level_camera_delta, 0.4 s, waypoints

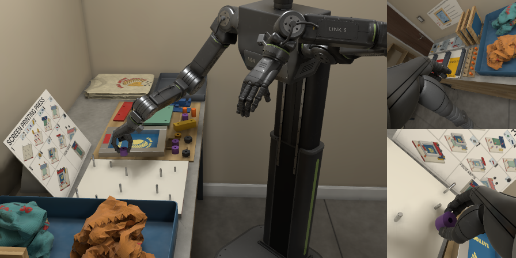R -284 867 1417, 0 100 0, -99 0 11, 22, tips 13 21 104, 20 55 105, 6 55 105, -8 35 47, -18 35 43. L 142 470 971, 0 100 0, 75 0 66, 81, tips 13 10 103, 18 -89 104, 3 -90 105, -11 -90 102, -24 -88 86. Base. Camera 962, -1 48 88, 100 2 0

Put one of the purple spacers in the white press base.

R516506430500494500485t502520493i498490497m499491496r500499501l500499501 L501500500500500500500 B500500500
